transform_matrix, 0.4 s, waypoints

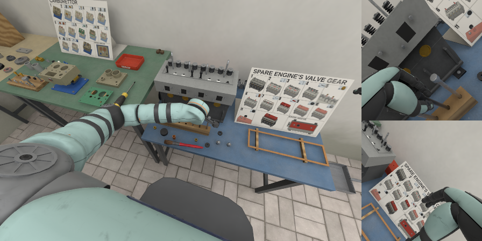R 456 -328 1118, 0 0 -100, 98 21 0, 81, tips 13 -10 103, 18 89 104, 3 90 105. L 482 74 836, 0 0 -100, -100 -6 0, 5, tips 13 -30 105, 20 -48 106, 5 -48 106. Base. Head 20 52. Camera 110 24 1389, 50 21 -84, 34 -94 -3
right matrix: -0.212 0.977 0.001 0.456 0.977 0.212 -0.002 -0.328 -0.002 0.000 -1.000 1.118; gripper: 0.081; thumb: 0.013 -0.010 0.103; index: 0.018 0.089 0.104; middle: 0.003 0.090 0.105
left matrix: 0.061 -0.998 0.000 0.482 -0.998 -0.061 -0.005 0.074 0.005 0.000 -1.000 0.836; gripper: 0.005; thumb: 0.013 -0.030 0.105; index: 0.020 -0.048 0.106; middle: 0.005 -0.048 0.106
base: 0.000 0.000 0.000
head: 0.346 0.908

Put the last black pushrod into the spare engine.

right matrix: -0.212 0.977 0.002 0.456 0.977 0.212 -0.001 -0.328 -0.002 0.002 -1.000 1.118; middle: 0.003 0.089 0.105
left matrix: 0.061 -0.998 -0.002 0.482 -0.998 -0.061 0.003 0.074 -0.003 0.001 -1.000 0.856; gripper: 0.000; thumb: 0.014 -0.038 0.103; index: 0.019 -0.042 0.104; middle: 0.005 -0.043 0.104
head: 0.351 0.907
